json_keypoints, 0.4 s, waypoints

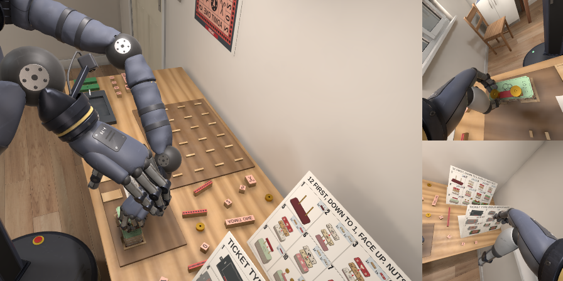R 572 -215 466, 0 0 -100, 100 0 0, 96, tips 15 -12 123, 21 106 124, 4 106 125, -13 107 122, -28 104 102. L 486 -3 75, 0 0 -100, 56 83 0, 21, tips 15 -28 124, 24 -65 125, 6 -64 125, -10 -42 58, -22 -42 52. Base. Camera 730 -554 882, -8 77 -64, 98 18 10
{"right": {"points": [572.4, -214.8, 585.8, 514.3, -214.7, 465.8, 630.3, -214.7, 465.8], "thumb": [15.0, -12.0, 123.1], "index": [21.1, 105.7, 124.2], "middle": [4.0, 106.3, 125.3], "ring": [-12.5, 106.7, 121.6], "little": [-28.1, 104.4, 102.2]}, "left": {"points": [486.6, -3.5, 194.6, 498.0, 14.1, 74.6, 475.0, -20.4, 74.6], "thumb": [15.0, -28.2, 124.4], "index": [23.9, -65.3, 125.5], "middle": [5.8, -64.0, 124.9], "ring": [-10.1, -41.9, 57.9], "little": [-21.7, -41.6, 51.8]}, "base": [0.0, 0.0, 0.000]}

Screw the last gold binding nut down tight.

{"right": {"points": [572.1, -214.1, 586.1, 514.0, -214.1, 466.1, 630.0, -214.2, 466.1], "thumb": [14.9, -12.0, 123.1]}, "left": {"points": [485.4, -2.7, 195.7, 479.9, 22.0, 75.6, 491.5, -27.5, 75.7], "thumb": [15.0, -24.2, 124.4], "index": [23.9, -69.8, 125.6], "middle": [5.8, -69.0, 124.9], "ring": [-10.1, -40.4, 61.2], "little": [-21.2, -39.5, 55.0]}, "base": [0.0, 0.1, 0.001]}
